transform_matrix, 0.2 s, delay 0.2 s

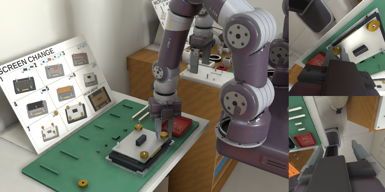R 345 -187 177, 0 0 -100, 0 -100 0, 94. L 309 145 66, -1 1 -100, 76 65 0, 25. Base. Camera -127 947 682, 47 -75 -47, -84 -54 1
right matrix: 1.000 0.000 -0.002 0.345 0.000 -1.000 -0.001 -0.187 -0.002 0.001 -1.000 0.177; gripper: 0.094
left matrix: -0.650 0.760 -0.008 0.309 0.760 0.650 0.008 0.145 0.011 -0.001 -1.000 0.066; gripper: 0.025
base: 0.000 0.000 0.000

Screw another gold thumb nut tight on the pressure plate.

right matrix: 1.000 0.000 -0.003 0.345 0.000 -1.000 -0.001 -0.188 -0.003 0.001 -1.000 0.177
left matrix: 0.227 0.974 -0.011 0.310 0.974 -0.227 0.004 0.145 0.002 -0.011 -1.000 0.065; gripper: 0.019
